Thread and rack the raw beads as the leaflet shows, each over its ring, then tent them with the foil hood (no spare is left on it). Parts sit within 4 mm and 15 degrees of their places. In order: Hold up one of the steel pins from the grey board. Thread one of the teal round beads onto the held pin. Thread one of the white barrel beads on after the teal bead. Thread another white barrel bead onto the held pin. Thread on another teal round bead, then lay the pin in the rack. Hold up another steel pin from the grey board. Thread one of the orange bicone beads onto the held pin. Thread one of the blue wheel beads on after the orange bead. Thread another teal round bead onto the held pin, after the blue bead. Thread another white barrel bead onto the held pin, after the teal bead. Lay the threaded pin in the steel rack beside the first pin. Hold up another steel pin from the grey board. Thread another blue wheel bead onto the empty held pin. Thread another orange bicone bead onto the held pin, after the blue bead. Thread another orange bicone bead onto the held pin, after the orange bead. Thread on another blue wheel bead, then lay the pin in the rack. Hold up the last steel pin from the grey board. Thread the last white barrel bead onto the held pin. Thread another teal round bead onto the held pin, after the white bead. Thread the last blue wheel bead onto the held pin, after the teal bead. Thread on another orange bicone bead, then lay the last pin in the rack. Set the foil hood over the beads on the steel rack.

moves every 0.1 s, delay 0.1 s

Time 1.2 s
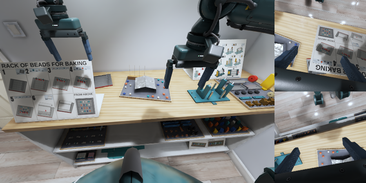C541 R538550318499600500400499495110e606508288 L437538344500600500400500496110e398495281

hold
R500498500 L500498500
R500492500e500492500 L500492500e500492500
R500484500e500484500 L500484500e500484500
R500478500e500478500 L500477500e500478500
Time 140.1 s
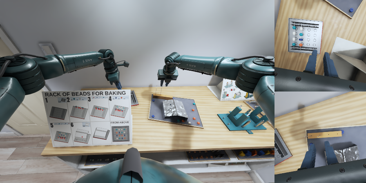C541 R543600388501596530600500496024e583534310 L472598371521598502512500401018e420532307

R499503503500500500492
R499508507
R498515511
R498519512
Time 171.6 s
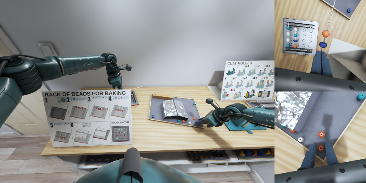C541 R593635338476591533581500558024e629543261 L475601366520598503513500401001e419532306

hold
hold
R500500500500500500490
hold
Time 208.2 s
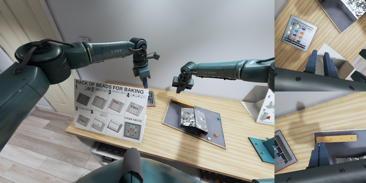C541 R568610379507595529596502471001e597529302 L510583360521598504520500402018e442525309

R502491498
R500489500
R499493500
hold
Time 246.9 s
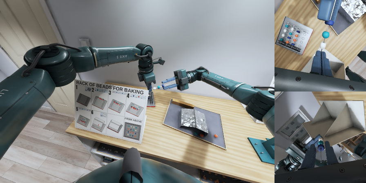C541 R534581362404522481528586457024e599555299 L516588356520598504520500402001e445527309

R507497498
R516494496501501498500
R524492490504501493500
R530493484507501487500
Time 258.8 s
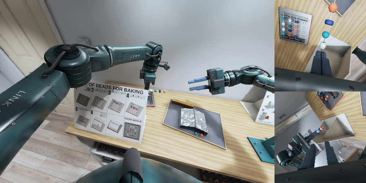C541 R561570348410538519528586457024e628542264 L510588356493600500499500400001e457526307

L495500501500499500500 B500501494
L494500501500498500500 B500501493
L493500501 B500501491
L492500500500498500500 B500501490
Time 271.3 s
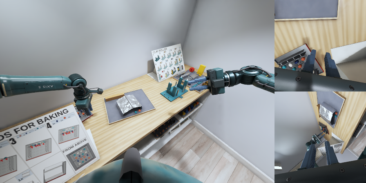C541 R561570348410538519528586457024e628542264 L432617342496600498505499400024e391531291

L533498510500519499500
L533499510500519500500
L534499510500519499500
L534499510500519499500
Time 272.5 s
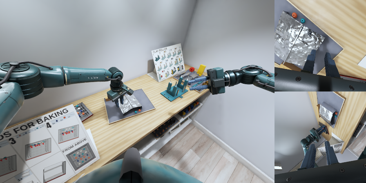C541 R561570348410538519528586457024e628542264 L475616355499600500428500430024e423537308

L533499510500518500500
L528502508500515499500
L518508506500510499500
L509509503500506500500
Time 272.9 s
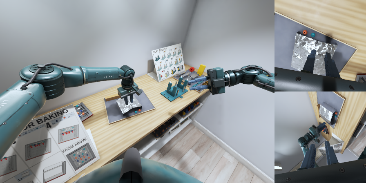C541 R561570348410538519528586457024e628542264 L487616358500600500414500449024e435540310

hold
hold
hold
hold
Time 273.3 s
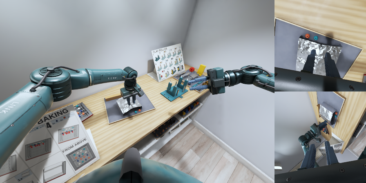C541 R561570348410538519528586457024e628542264 L489618359500600500412500452024e436541310

L500505500501499500492
L501511499
L501514498
L501512499
L500507500
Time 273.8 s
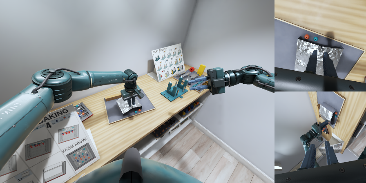C541 R561570348410538519528586457024e628542264 L489622358500600501412500452016e437544309

hold
hold
hold
L500500500500500499484
hold
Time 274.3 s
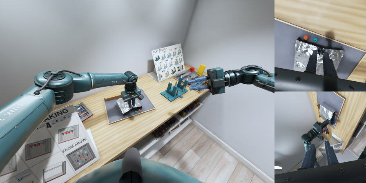C541 R561570348410538519528586457024e628542264 L489623358500600501412500452016e436544309

hold
hold
hold
hold
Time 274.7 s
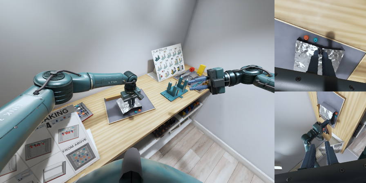C541 R561570348410538519528586457024e628542264 L489623358500600501412501452002e436544309

hold
hold
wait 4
L500497500
L500493500
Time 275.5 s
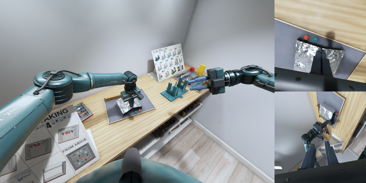C541 R561570348410538519528586457024e628542264 L489623358500600501412501452001e436544309

L500485500e500489502
L500477500e499484502
L500476500
L500482499
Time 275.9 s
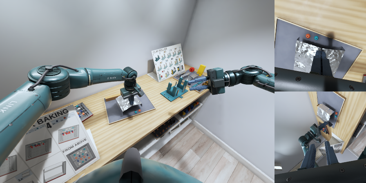C541 R561570348410538519528586457024e628542264 L489615358500600501412501452001e435539310

L500489500
hold
hold
hold
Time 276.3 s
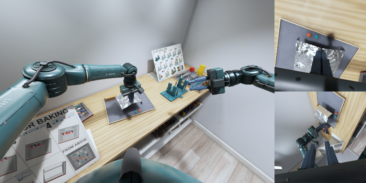C541 R561570348410538519528586457024e628542264 L489612358500600501412501452001e434537310

L496499500500497501500
L492498499500493500500
L485496499500488500500
L479494499500484500500
L476494499499482500500
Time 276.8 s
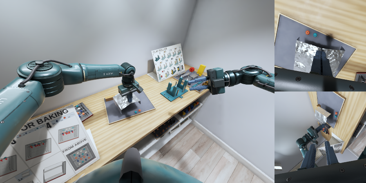C541 R561570348410538519528586457024e628542264 L485611358500600501419500441001e429535309

L475494499499481500500
L475493500500481500500
L474493501500482500500
L474494501500482500500
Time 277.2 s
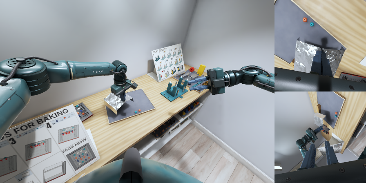C541 R561570348410538519528586457024e628542264 L474608358500600501439500421001e420533307

L473494501500481500500
L473495501500481500500
L472496501499481500500
L472498502499481500500
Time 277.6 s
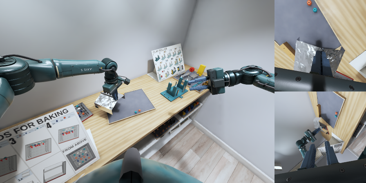C541 R561570348410538519528586457024e628542264 L463606358500600501462500407001e412531304

L471499502500482500500
L471501502500482500500
L470501502500481500500e484498492
L469503502500481500500e485498492
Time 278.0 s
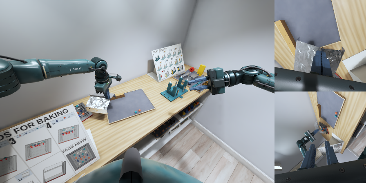C541 R561570348410538519528586457024e628541264 L450606359500600500489500401001e405531301

L468503503500482500500e486498492
L468503503500482500500
L467503502500481500500
L467504501500481500500
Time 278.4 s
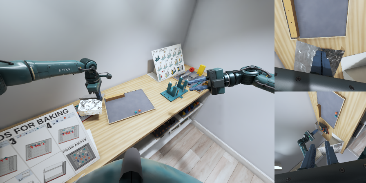C541 R561571348410538519528586457024e628542264 L437607360500600500517500401001e399531297

L467504502500481500500
L466503502500482500500
L465503502500482500500
L464503501500481500500
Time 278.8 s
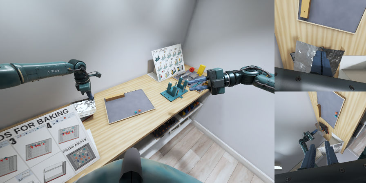C541 R561571348410538519528586457024e628542264 L422609361500600500543500410001e394532294

L464503501500481500500
L464503500500482500500
L466504500500483500500
L474506500500487501500
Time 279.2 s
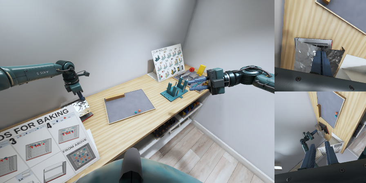C541 R561571348410538519528586457024e628542264 L407610361500600500566500425001e390534290

L484508500500492501500
L492506501500496500500
hold
L500500500
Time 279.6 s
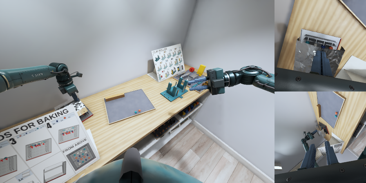C541 R561571348410538519528586457024e628542264 L401613361500600500574500433001e389535290

hold
hold
L501505500
L502512500500501500500
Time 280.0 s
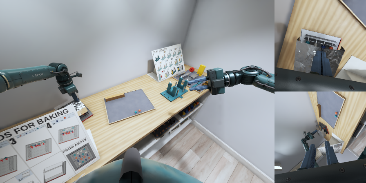C541 R561571348410538519528586457024e628542264 L401613361500600500574500433001e389536290

L502519501
L500523501
L500520500
L500515500
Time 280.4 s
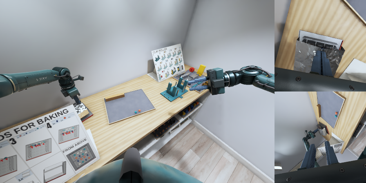C541 R561571348410538519528586457024e628542264 L401621361500600500573500432001e391540291

L501510500
L500508500
hold
hold
